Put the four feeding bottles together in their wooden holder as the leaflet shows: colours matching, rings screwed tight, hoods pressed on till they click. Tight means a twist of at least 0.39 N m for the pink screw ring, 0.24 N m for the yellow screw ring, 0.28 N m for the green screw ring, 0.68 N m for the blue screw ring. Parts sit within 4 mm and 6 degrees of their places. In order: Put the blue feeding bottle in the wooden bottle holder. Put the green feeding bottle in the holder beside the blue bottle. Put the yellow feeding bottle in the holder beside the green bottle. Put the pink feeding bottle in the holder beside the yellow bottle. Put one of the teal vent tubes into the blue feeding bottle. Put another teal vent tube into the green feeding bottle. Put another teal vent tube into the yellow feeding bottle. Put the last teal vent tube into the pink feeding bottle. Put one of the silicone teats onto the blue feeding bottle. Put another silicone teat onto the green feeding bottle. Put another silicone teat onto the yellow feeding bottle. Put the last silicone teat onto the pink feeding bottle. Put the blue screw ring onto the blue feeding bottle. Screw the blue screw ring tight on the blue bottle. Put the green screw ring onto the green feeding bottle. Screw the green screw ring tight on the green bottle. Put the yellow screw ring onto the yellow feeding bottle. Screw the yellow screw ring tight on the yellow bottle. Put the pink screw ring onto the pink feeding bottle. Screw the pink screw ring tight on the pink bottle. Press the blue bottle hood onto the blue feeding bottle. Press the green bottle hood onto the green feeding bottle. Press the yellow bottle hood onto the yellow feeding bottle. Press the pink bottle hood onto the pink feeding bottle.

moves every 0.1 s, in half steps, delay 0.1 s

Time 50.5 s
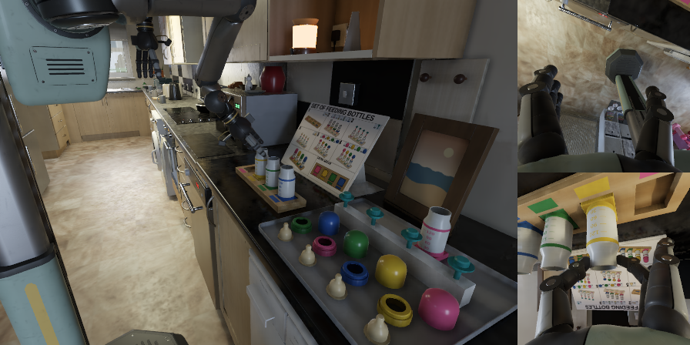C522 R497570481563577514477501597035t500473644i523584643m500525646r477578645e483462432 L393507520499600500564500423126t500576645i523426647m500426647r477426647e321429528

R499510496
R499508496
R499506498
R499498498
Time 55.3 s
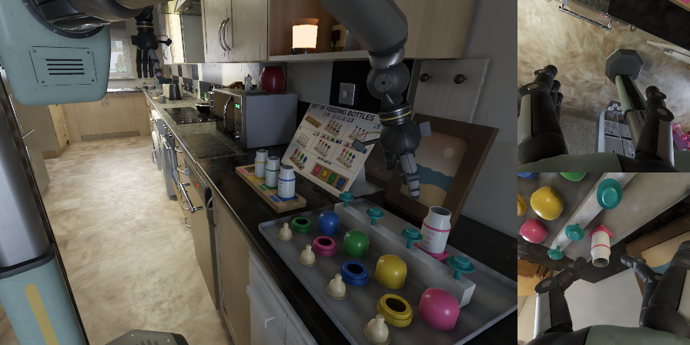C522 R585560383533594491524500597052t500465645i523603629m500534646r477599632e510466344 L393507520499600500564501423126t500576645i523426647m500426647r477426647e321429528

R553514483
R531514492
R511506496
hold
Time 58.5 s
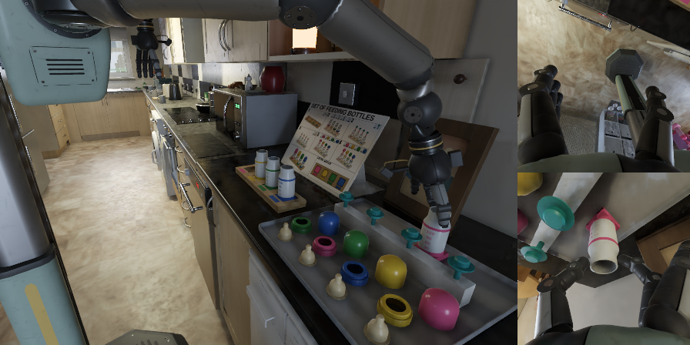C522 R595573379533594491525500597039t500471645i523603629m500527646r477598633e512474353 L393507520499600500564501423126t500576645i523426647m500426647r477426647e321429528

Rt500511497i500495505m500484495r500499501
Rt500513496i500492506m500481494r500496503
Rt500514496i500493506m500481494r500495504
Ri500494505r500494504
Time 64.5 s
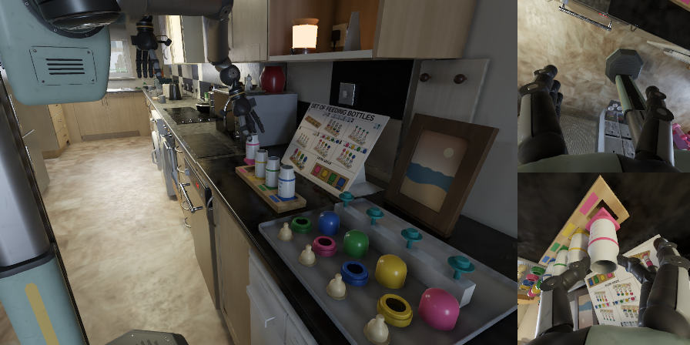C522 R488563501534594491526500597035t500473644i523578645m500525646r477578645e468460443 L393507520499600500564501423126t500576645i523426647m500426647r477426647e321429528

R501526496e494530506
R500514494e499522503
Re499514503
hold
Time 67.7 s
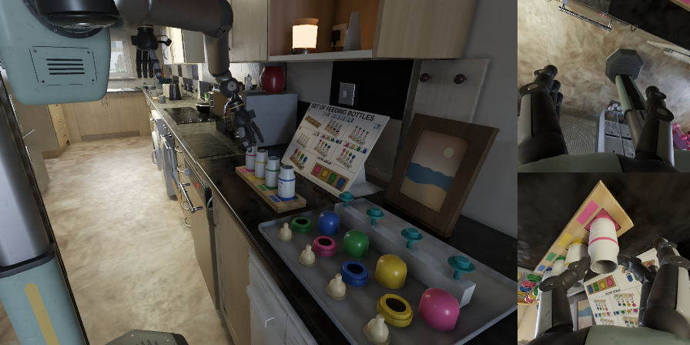C522 R488571502534593491525500597039t500471644i523578645m500527646r477578645e468469443 L393507520499600500564501423126t500576645i523426647m500426647r477426647e321429528

R501460496t500493500i500506497m500506500r500506497
R501458496t500492500i500515492m500506500r500513493
R499462496t500495500i500517490r500514492
R499478496i500516490r500513492
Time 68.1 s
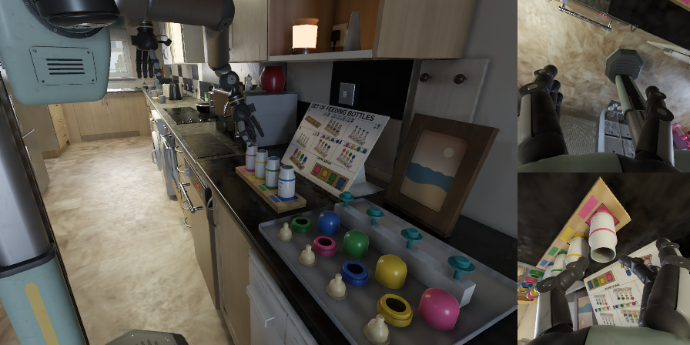C522 R488564502535593491525500597049t500466644i523587640m500532646r477586641e469463442 L393507520499600500564501423126t500576645i523426647m500426647r477426647e321429528

Ri500511492r500511492
R499498496i500507494r500509494
Ri500503497r500507495
Rt500499501i500504497r500504497
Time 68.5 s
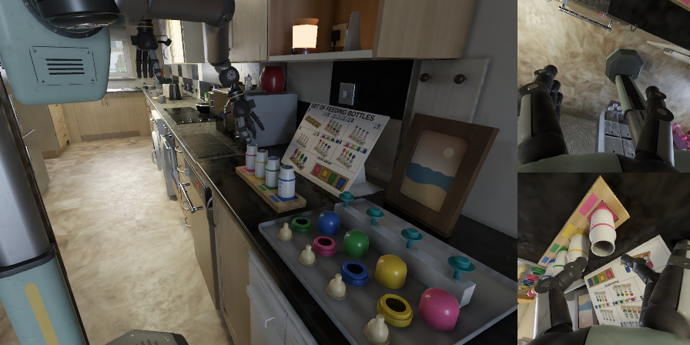C522 R488562502534593491525500597051t500465644i523599632m500534646r477600632e469463442 L393507520499600500564500423126t500576645i523426647m500426647r477426647e321429528

Rt500494503i500504496m500506502
Rt500481504m500519503
Rt500468502m500532502r500501499
Rt500469499m500530499
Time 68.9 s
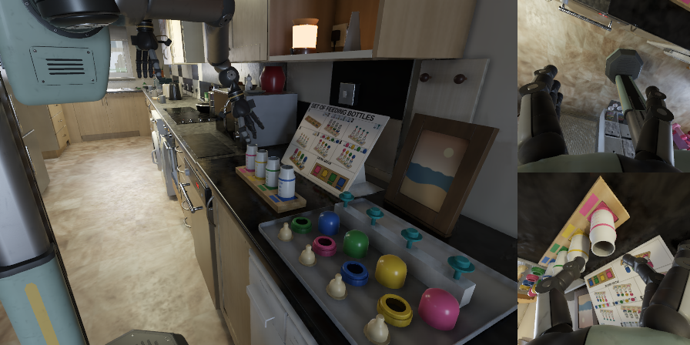C522 R488562502534593491525500597073t500455648i523602630m500545649r477601630e469463442 L393507520499600500564501423126t500576645i523426647m500426647r477426647e321429528

R501498496t500474496m500523497
Rt500486496
Rt500492498r500502498
hold
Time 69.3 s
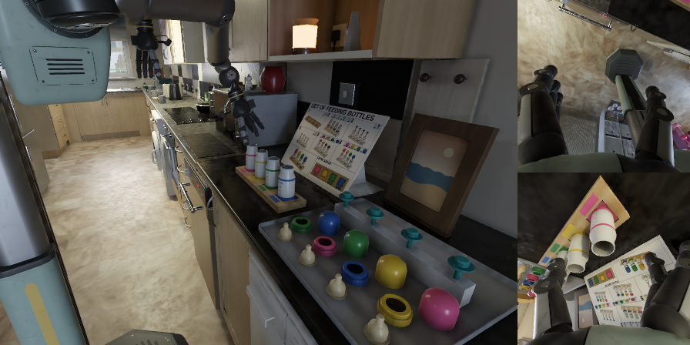C522 R488562502534593491525500597126t500427646i523602629m500573647r477601631e469463442 L393507520499600500564501423126t500576645i523426647m500426647r477426647e321429528

R500496494t500501500m500499500
R506488487t500506500m500495500
R517482474t500509500m500492500r500502498
R538484448t500510499m500490499
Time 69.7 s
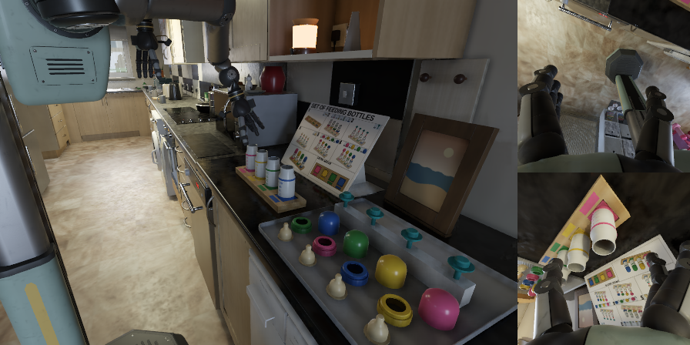C522 R489561501535593491525500597124t500429646i523602629m500570647r477601631e472460440 L393507520500600500564500423126t500576645i523426647m500426647r477426647e321429528

R558490425t500509499m500490499
R569496413t500508499m500490499r500502498e574474436
R570500410501500502500t500506500m500490500e567476434
R570502410t500506500m500489500e563482429
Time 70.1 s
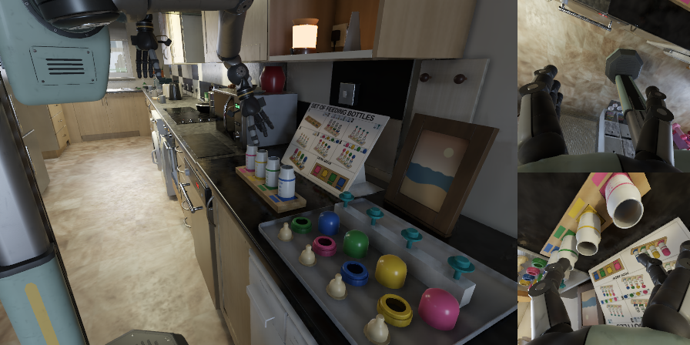C522 R501559485535593491525500597100t500439645i523602629m500557646r477600631e488454426 L393507520499600500564500423126t500576645i523426647m500426647r477426647e321429528

R570504410t500506500m500488501e560490426
R568504411499500503500t500507500m500488496e555492423
R570508410t500508500m500488491e550494421
R570510410501500502500t500509500m500489487e549508417
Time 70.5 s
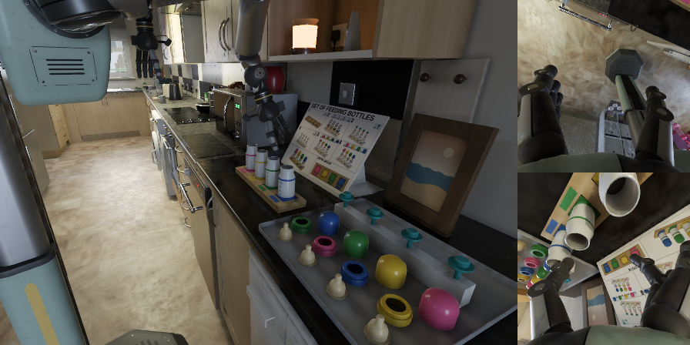C522 R517560466533594491525500597079t500446645i523602629m500542645r477600631e501452409 L393507520500600500564500423126t500576645i523426647m500426647r477426647e321430528

R570510410501500502500t500509498m500490488e547518411
R569510408501500502500t500509494m500490492e542526409
R568512411501500502500t500509491m500491496e535530411
R568514411501500502500t500509489m500498499
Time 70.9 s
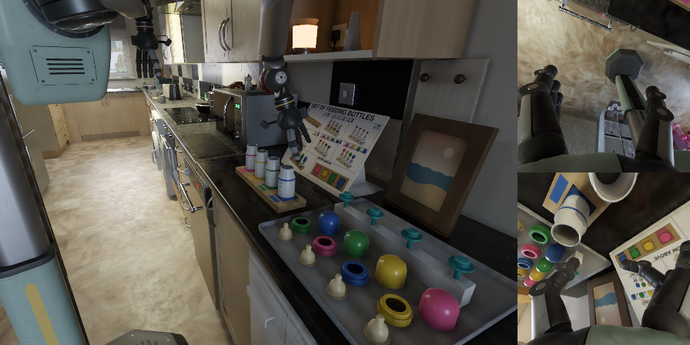C522 R532563446532595492525500597055t500456642i523602629m500529631r477600631e510457387 L393507520499600500564500423126t500576645i523426647m500426647r477426647e321430528

R567516413t500509488m500497500e520526418
R566518412t500510491m500498500e515528422
R566520412t500508495e510536421
R561522422501500502500t500507499e505532437
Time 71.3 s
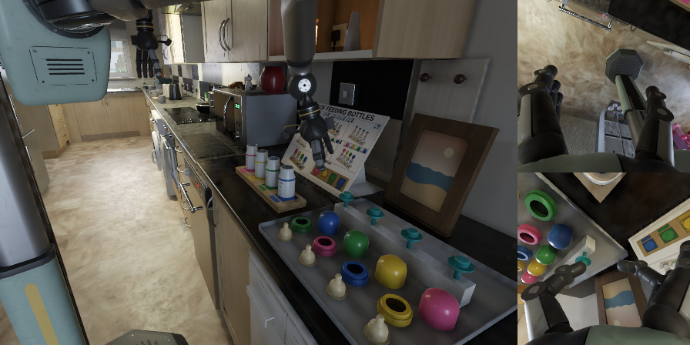C522 R547567428531595492525500597039t500469629i523602629m500525631r477600631e513463368 L393507520500600500564500423126t500576645i523426647m500426647r477426647e321429528

R550526434t500496504i500499501m500496499r500502498
R534522455t500503501i500501500m500499500r500503497
R519520473e502522487
R506512487499500498500
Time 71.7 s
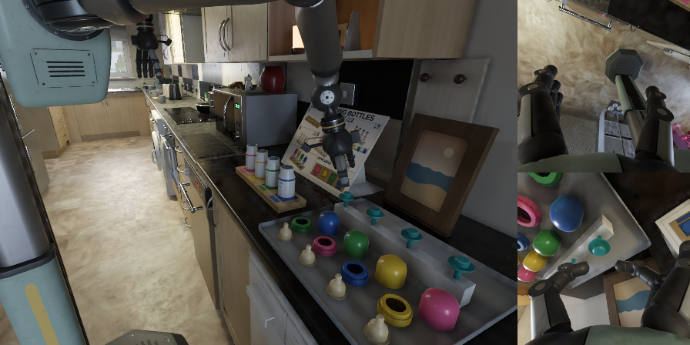C522 R557573415529595492525500597035t500471630i523603629m500523630r477600632e513467361 L393507520499600500564501423126t500576645i523426647m500426647r477426647e321429528

Rr500504496
Ri500499501
Rr500503498
R497498499
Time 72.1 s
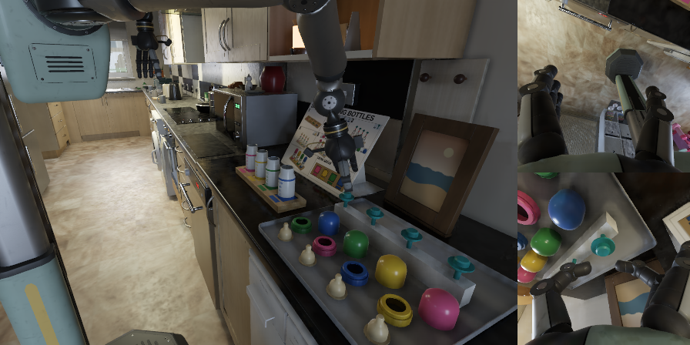C522 R557574415530595492525500597032t500474629i523603629m500523631r477600631e513468360 L393507520499600500564501423126t500576645i523426647m500426647r477426647e321429529

hold
hold
hold
R496498501
R497498503
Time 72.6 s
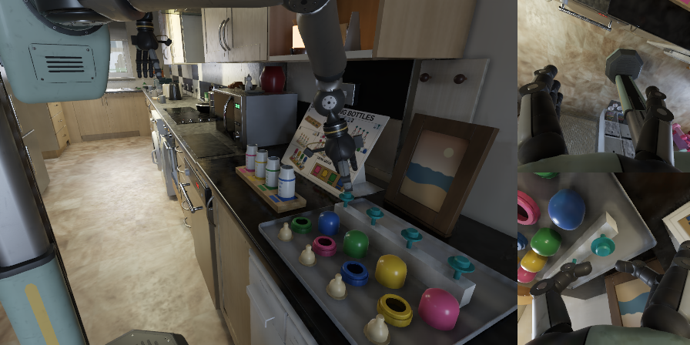C522 R557574415530595492525500597032t500474629i523602629m500523631r477602629e513468360 L393507520499600500564501423126t500576645i523426647m500426647r477426647e321429529

hold
hold
hold
R497516497
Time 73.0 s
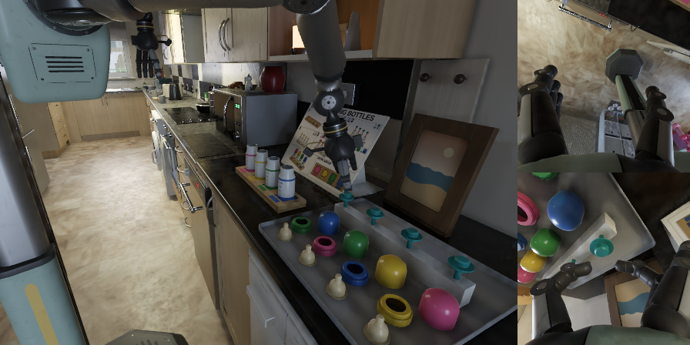C522 R557574415530595492525500597032t500474629i523602629m500523631r477602629e513468361 L393507520499600500564501423126t500576645i523426647m500426647r477426647e321429529

R499532496
R499534496
R499526496
hold
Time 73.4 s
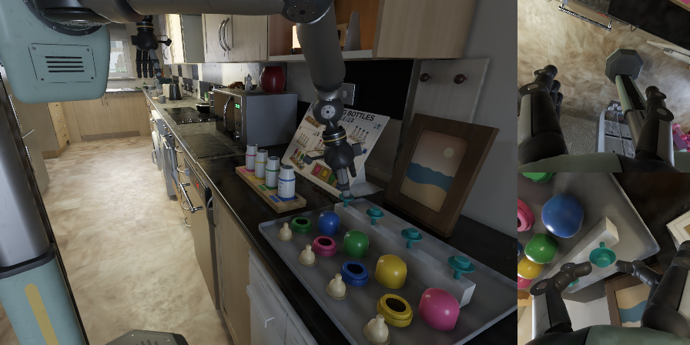C522 R557581415530595492525500597032t500474629i523602629m500523631r477602629e513472362 L393507520499600500564501423126t500576645i523426647m500426647r477426647e321429529

hold
R497498499
hold
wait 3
R499500498500502500500t500503500m500497500
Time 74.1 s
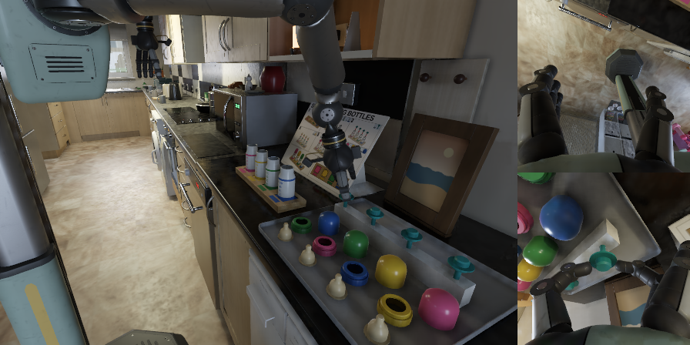C522 R557581415530595492525500597032t500474629i523602629m500523631r477602629e513472362 L393507520499600500564501423126t500576645i523426647m500426647r477426647e321429529

Rt500505500m500495500
hold
Rm500495500
R499498498t500503500m500495500
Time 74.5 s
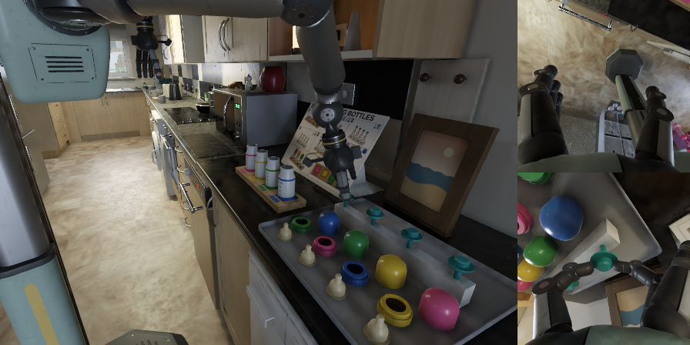C522 R557581415530595492526500597023t500478629i523602629m500519630r477602629e513472363 L393507520499600500564501423126t500576645i523426647m500426647r477426647e321429529

Rm500495500
Rt500499499m500499499
Rt500501499i500499501m500497498r500497502
Rt500503497i500495504m500494496r500494505
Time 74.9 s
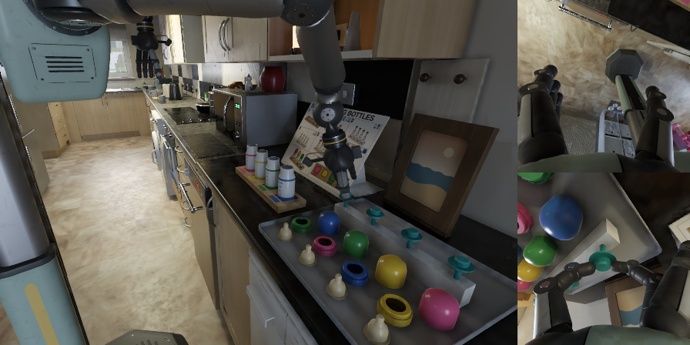C522 R557581415530595492525500597021t500479629i523602629m500517631r477602629e513472362 L393507520499600500564501423126t500576645i523426647m500426647r477426647e321429529

Rt500504498i500493506m500493497r500494505
R497494499t500505498m500492497r500494505
R497472499t500505498i500494505r500494505
R497450499i500494505r500493505
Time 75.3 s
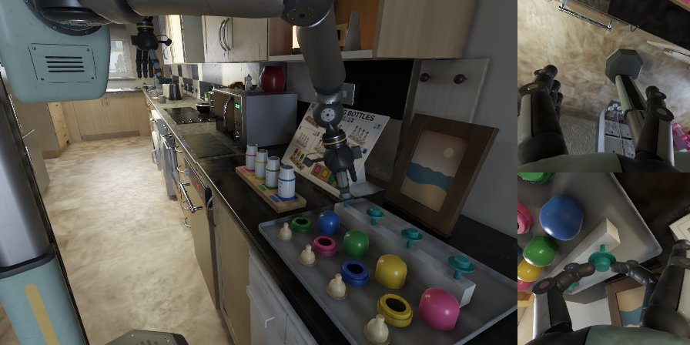C522 R557580415530595492525500597018t500479628i523596635m500515630r477595635e513471362 L393507520499600500564501423126t500576645i523426647m500426647r477426647e321429529

R497438499t500506498i500494504r500493504
R496438499i500495503r500493504e498466494
R482446510i500496502r500493504
R465454522i500495503m500492497r500493504
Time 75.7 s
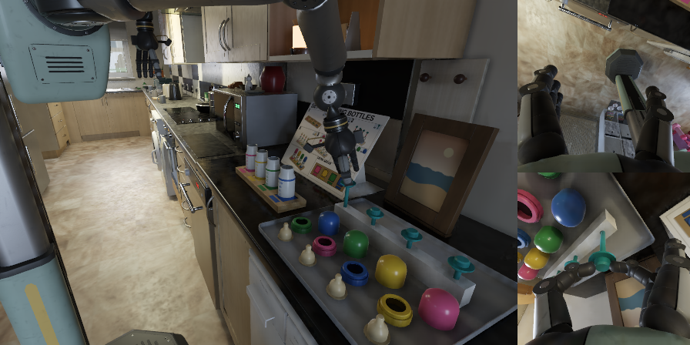C522 R557568415530595492525500597018t500480629i523589640m500515630r477587640e513464359 L393507520499600500564501423126t500576645i523426647m500426647r477426647e321430528

R445452539i500494503r500493504
R429446548
R421444555i500496502r500496502e499470542
R419448555501500502500i500495502m500492496e495452550
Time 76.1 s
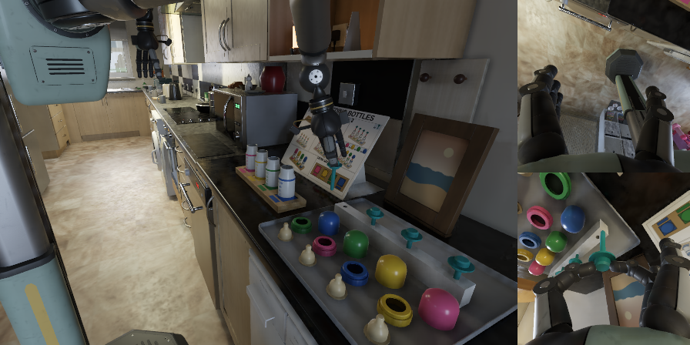C522 R544557424530595492525500597018t500480629i523583643m500515630r477580644e513459364 L393507520499600500564501423126t500576645i523426647m500426647r477426647e321429528

R417452556e489442564
R417458554e484444568
R424468550e480450569
R434480544e482462561
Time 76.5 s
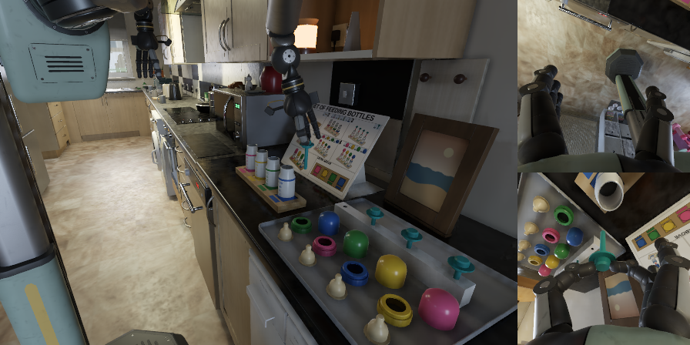C522 R527547436530595492525500597018t500480629i523579645m500515630r477578645e510446378 L393507520499600500564501423126t500576645i523426647m500426647r477426647e321429529

R457498529
R475512514
R490510503
hold
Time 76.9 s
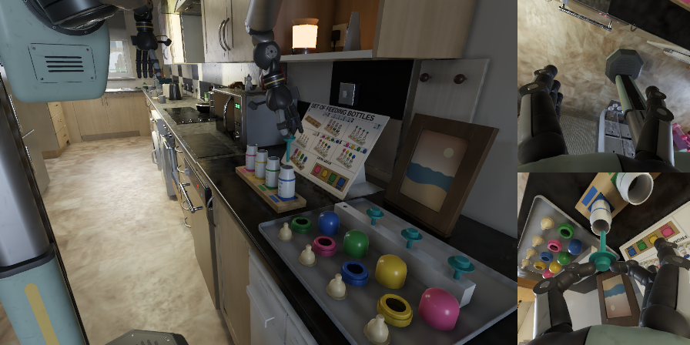C522 R518548442530595492525500597018t500480629i523579645m500515630r477578645e508445384 L393507520499600500564500423126t500576645i523426647m500426647r477426647e321429529

hold
hold
hold
hold
